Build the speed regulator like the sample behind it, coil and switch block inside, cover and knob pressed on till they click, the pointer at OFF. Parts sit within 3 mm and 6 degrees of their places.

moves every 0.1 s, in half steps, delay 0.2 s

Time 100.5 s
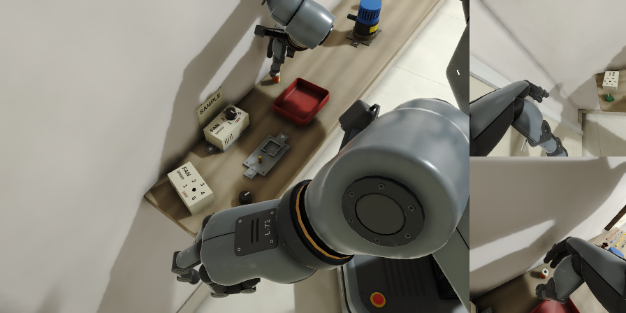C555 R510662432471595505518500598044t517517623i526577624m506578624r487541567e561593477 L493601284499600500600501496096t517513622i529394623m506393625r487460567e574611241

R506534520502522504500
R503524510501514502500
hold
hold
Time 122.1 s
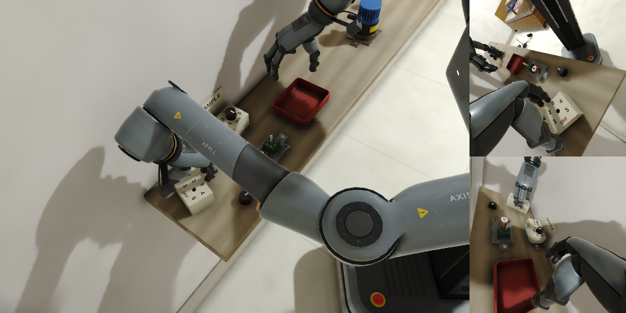C555 R521660422501600500401501490075t517501624i528592625m506592625r487540567e601582488 L458672357467594504419474447073t517499624i527410625m506408625r487460566e528619301

L500508500t500497500m500505500
Lt500497500i500503500m500505500
Lt500497500i500504500m500505500
Lt500497500m500505500
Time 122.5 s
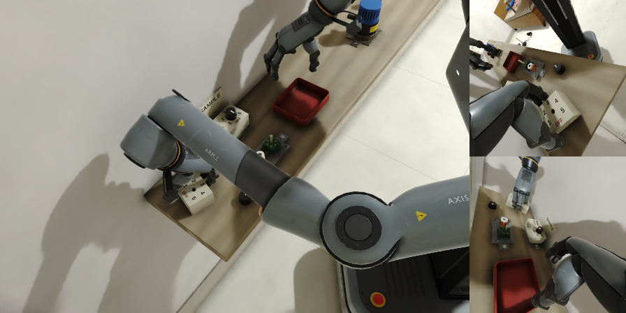C555 R521660422501600500401501490075t517501624i528592625m506592625r487540567e601582488 L458676357466594504420473447065t517495624i527413625m506415625r487460566e529621301

Lt500497500i500503500m500506500
Lt500501500i500504500m500501500
Li500504500
Li500504500
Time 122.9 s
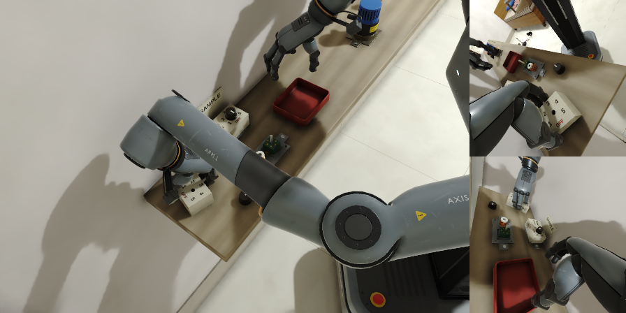C555 R521660422501600500401501490075t517501624i528592625m506592625r487540567e601582488 L458676357466594504420473447059t517493624i527417625m506420625r487460566e529621301

Lt500491500m500505499
Lt501473497i499511498m500513496r500499498
Lt503457491i499519497m500520494r500500497
Lt504455489i498522496m500522493
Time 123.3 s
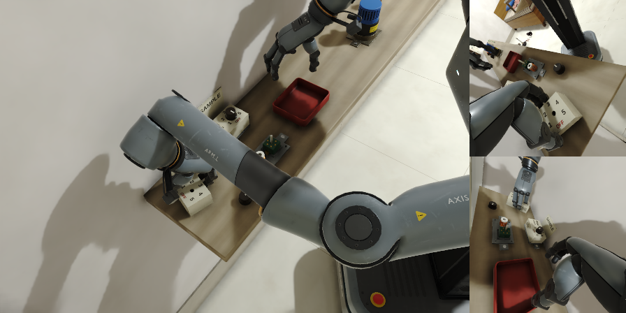C555 R521660422501600500401501490075t517501624i528592625m506592625r487540567e601582488 L458676357466594504420473447058t517494624i527419625m506420625r487460566e529621301

L500496500t505454487i498525495m500525492r500500497e497490499
L500492500r500500497
L503480501500494500500m500526492
L509468504500484500500r500500497
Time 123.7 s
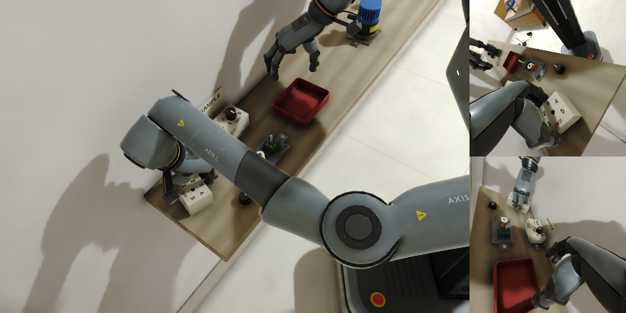C555 R521660422501600500401501490075t517501624i528592625m506592625r487540567e600581488 L458676357466594504420473447053t516490624i527420625m506421624r487460562e528619301

L522460513500466500500
L536458522500450500500
L544462525500444500500r500499498
L547470525499442498500
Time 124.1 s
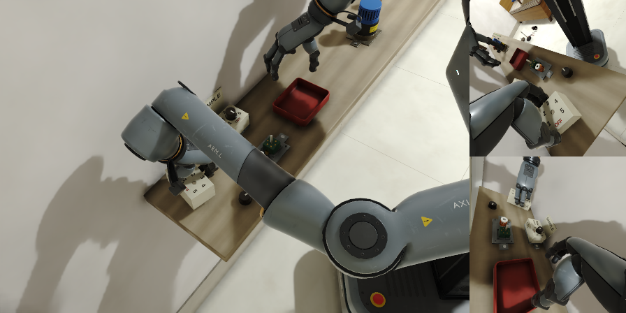C555 R521660422501600500401501490075t517501624i528592625m506592625r487540567e600581488 L462669359466594497431473433053t516490624i527420625m506421625r487460559e530619293

L546478528501440497500
L546482528502438499500r500499499
L545484526500438500500e509496473
L544486525500440500500
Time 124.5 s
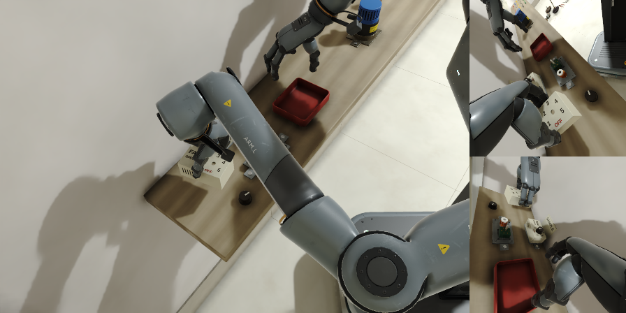C555 R521660422501600500401501490075t517501624i528592625m506592625r487540567e600581488 L472663364471594483466474410053t516490624i527420625m506421625r487459557e533620284

L542488526502440499500
L542490526502438499500
L545492526500438500500
L548492527500440500500
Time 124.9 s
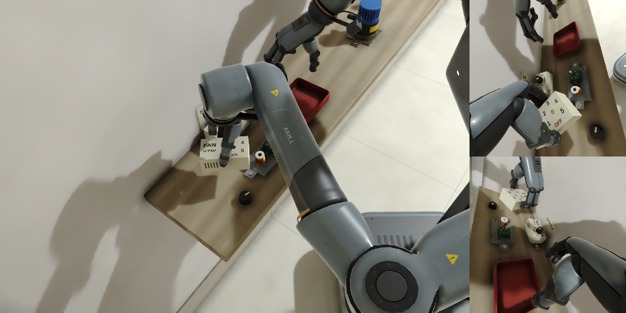C555 R521660422501600500401501490075t517501624i528592625m506592625r487540567e601582488 L482660369481594473510474404053t516490624i527420625m506421625r487458557e533620282

L549496526500440500500
L550500528500440500500
L549508529500444500500
L542518526500452500500
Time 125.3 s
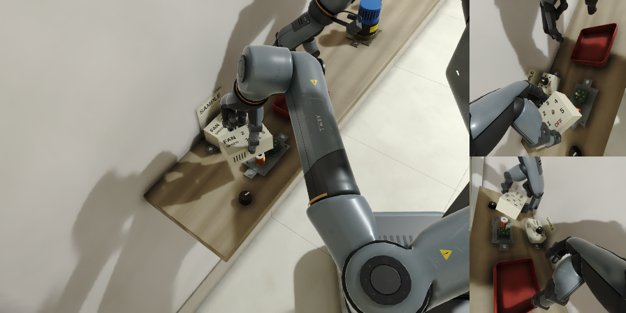C555 R521660422501600500401501490075t517501624i528592625m506592625r487540567e601582488 L493659375495594467551474418053t516490624i527420625m506421625r487458557e532622286

L528534515500468500500
L513546507500482500500
L504544500500492500500
L502536499
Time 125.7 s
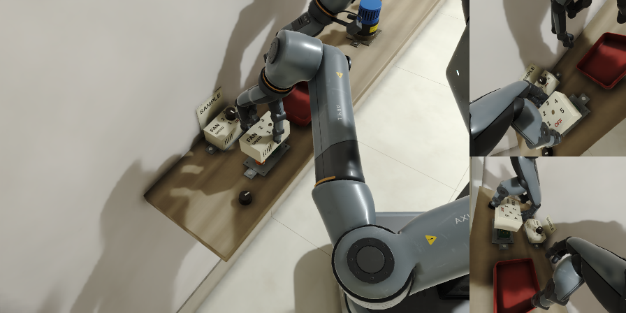C555 R521660422501600500401501490075t517501624i528592625m506592625r487540567e601582488 L501664380505594467573475437053t516490624i527420625m506421625r487458557e532626291

L500520500
hold
hold
hold
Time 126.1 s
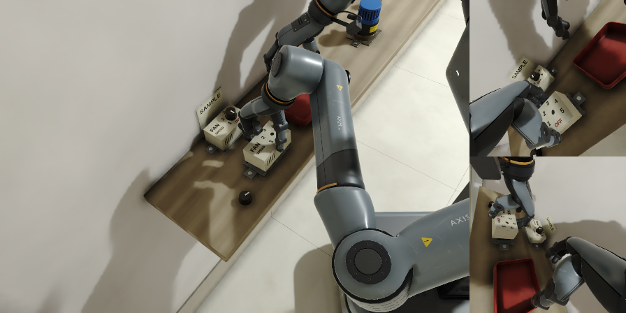C555 R521660422501600500401501490075t517501624i528592625m506592625r487540567e601582488 L501670379505594468575475439053t516490624i527420625m506421625r487458557e533629291

hold
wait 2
L501500502505500506500t506455487i498525494r500499499
L500502504511502512500
L499504503507502510500
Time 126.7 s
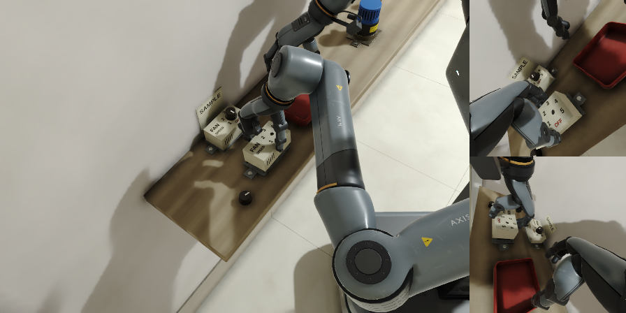C555 R521660422501600500401501490075t517501624i528592625m506592625r487540567e601582488 L501670380504595469575477438053t516490624i527420625m506421625r487458557e533629290

L500506500
L500508500
L500508500
L500508500
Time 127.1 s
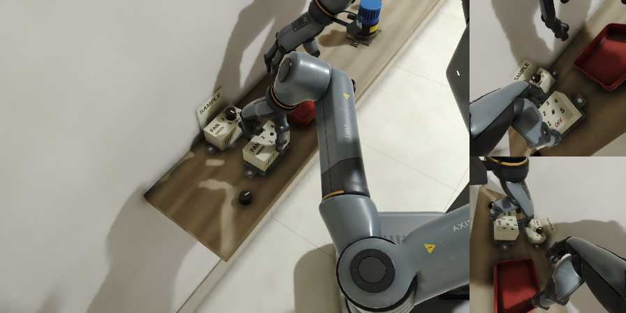C555 R521660422501600500401501490075t517501624i528592625m506592625r487540567e601582488 L500671380499596472576482437053t517490624i527420625m506421625r486457556e534630289

L500508500
L500508500
L500508500
L500508500
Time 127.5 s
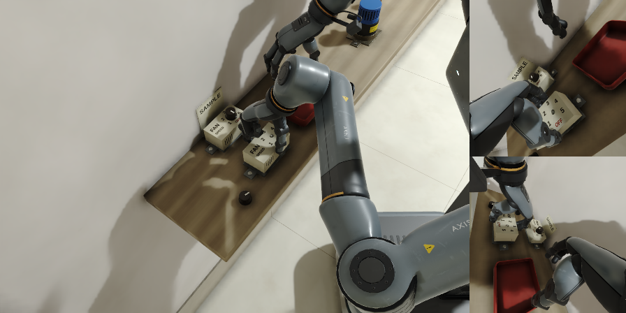C555 R521660422501600500401501490075t517501624i528592625m506592625r487540567e601582488 L500673380499596472576482437053t517490624i527420625m506421625r486457556e535631289

L500508500
L500508500
L500506500
L500506500
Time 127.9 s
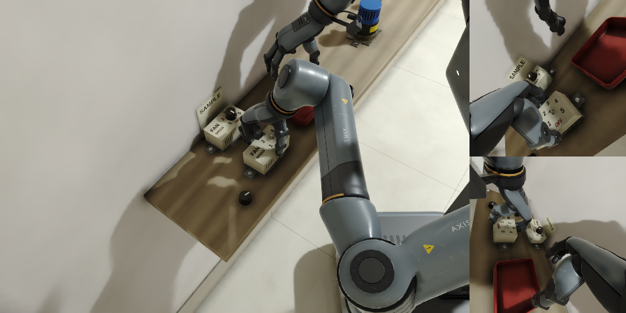C555 R521660422501600500401501490075t517501624i528592625m506592625r487540567e601582488 L500675380499596472575482437053t517490624i527420625m506422625r486457556e535632289

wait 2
L502514499
L502522499
L502528499
L502534499
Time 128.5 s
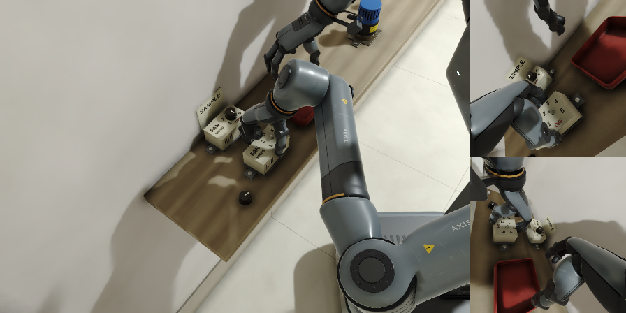C555 R521660422501600500401501490075t517501624i528592625m506592625r487540567e600582488 L500676380499596472576483437052t517490623i526421625m506422625r486457556e535632289

L504538498t504453487i498523495m500523492
L503540496
hold
L504536495
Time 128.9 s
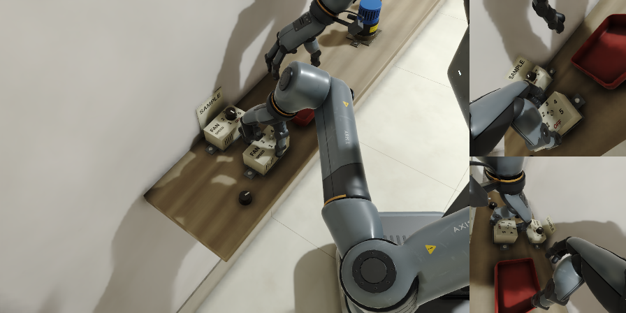C555 R521660421501600500401501490075t517501624i528592625m506592625r487540567e600582488 L500676381497596473576484437052t516492623i526423624m506424624r486457556e535633289

L504526495
L504516495
L504508495e498494496
L504502495
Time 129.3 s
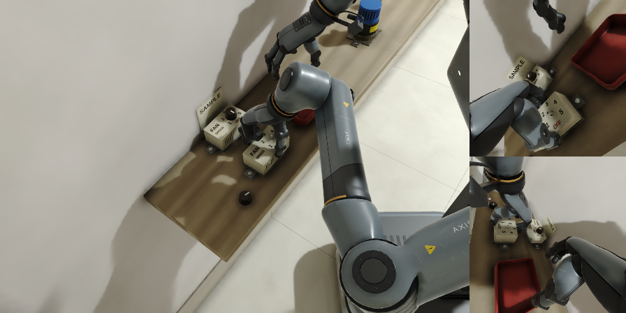C555 R521660422501600500401501490075t517501624i528592625m506592625r487540567e600582488 L500676381498596473576484437052t516492623i526423624m506424623r486457556e535633289

L504500498
L504502498
hold
L504502498
hold
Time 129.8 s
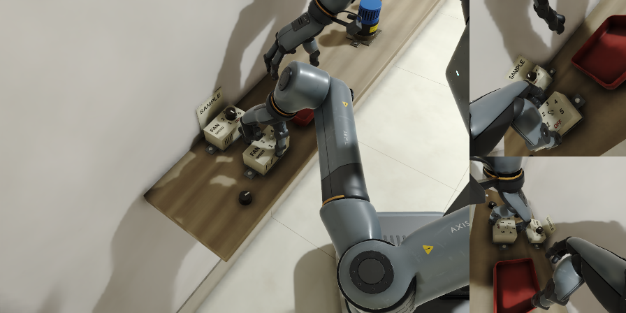C555 R521660422501600500401501490075t517501624i528592625m506592625r487540567e601582488 L500676381498596473576484437052t516492623i526422624m506424624r486457556e535632288

hold
Lt501475497i499511498m500512497
L504500498t499500500i500501500m500501500
Lt500501500i500499500m500499500
Lt500502500i500499500m500499500
Lt500501500i500499500m500499500
Lt500502500i500498500m500499500
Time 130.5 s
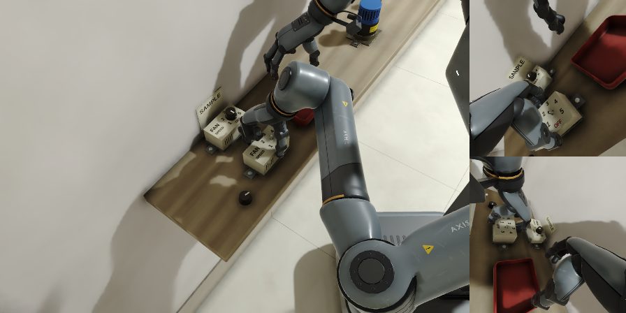C555 R521660422501600500401501490075t517501624i528592625m506592625r487540567e601582488 L500676381499596473576483437057t516494623i527420624m506421624r486457556e535632288

L502500499t500505500i501492500m500492500r500501504
Li501488500m500487500r500503506
L500496500t501502500i501491500r500503507
L500492500i500497500m500495500r500501506
L500480500t501499500i500501500m500501500r500500505
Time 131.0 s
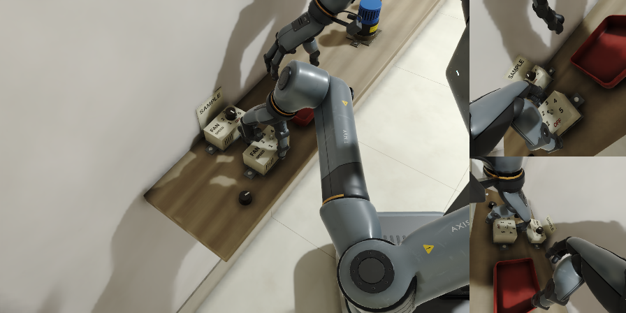C555 R521660422501600500401501490075t517501624i528592625m506592625r487540567e601582488 L500676380499596472576482437069t516498623i527412624m506413624r487459559e535632288

L499466498t500499500
L499448494503498501500
L495440487507494501500
L488446472509490500500
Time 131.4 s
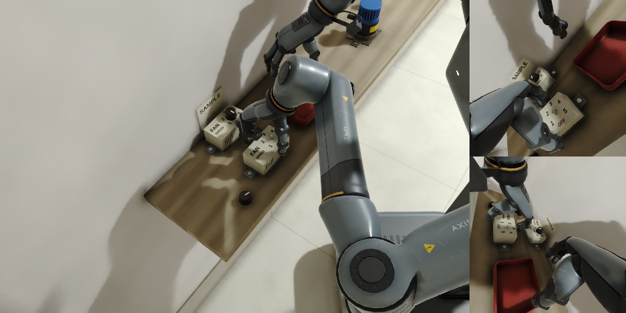C555 R521660422501600500401501490075t517501624i528592625m506592625r487540567e601582488 L500670380499596472576482437072t517498623i528409624m506409624r487460566e534629288

L481460454512486501500
L473482433516484501500
L467502418519482502500e544504419
L466520416520480503500
